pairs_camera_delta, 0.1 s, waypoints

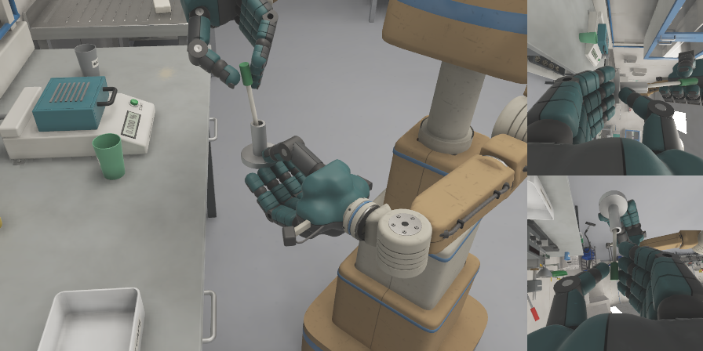R -32 -173 790, 35 92 -15, 93 -33 16, 15, tips 0 -24 180, 43 17 183, 14 17 183, -14 17 183, -43 17 183. L 20 -15 851, -65 -41 64, -7 -80 -59, 5, tips 0 20 179, 43 -11 183, 14 -11 183, -14 -11 183, -43 -11 183. Camera 783, 0 -78 -63

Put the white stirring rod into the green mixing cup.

R: position x=+0 y=+0 z=+1 rotation rx=+0.0 ry=+0.0 rz=+0.0 grip=-8 thumb thumb_x=+0 thumb_y=+4 thumb_z=+1 index index_x=+0 index_y=-5 index_z=+0 middle middle_x=+0 middle_y=-5 middle_z=+0 ring ring_x=+0 ring_y=-5 ring_z=+0 little little_x=+0 little_y=-5 little_z=+0 | L: position x=+0 y=-1 z=-1 rotation rx=+0.1 ry=-0.1 rz=+0.1 grip=-5 thumb thumb_x=+0 thumb_y=-22 thumb_z=-10 index index_x=+0 index_y=+10 index_z=-4 middle middle_x=+0 middle_y=+11 middle_z=-5 ring ring_x=+0 ring_y=+11 ring_z=-5 little little_x=+0 little_y=+10 little_z=-4
